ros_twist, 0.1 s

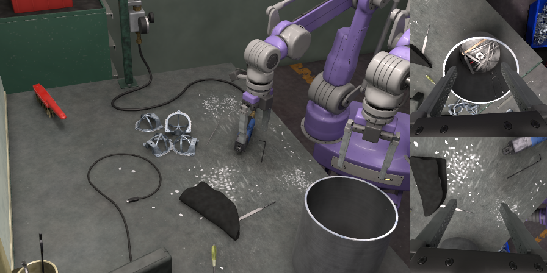R 297 -318 178, 0 0 -100, -92 38 0, 80. L 445 -16 278, 0 0 -100, 0 100 0, 80. Camera 1329 -15 940, -74 -32 -59, -42 91 3

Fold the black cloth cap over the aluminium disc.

right_twist: {linear: {x: 0.066, y: -0.023, z: -0.049}, angular: {x: 0.00, y: 0.00, z: 0.00}}
right_gripper: {position: 0.071}
left_twist: {linear: {x: 0.000, y: 0.000, z: 0.000}, angular: {x: 0.00, y: 0.00, z: 0.00}}
left_gripper: {position: 0.080}
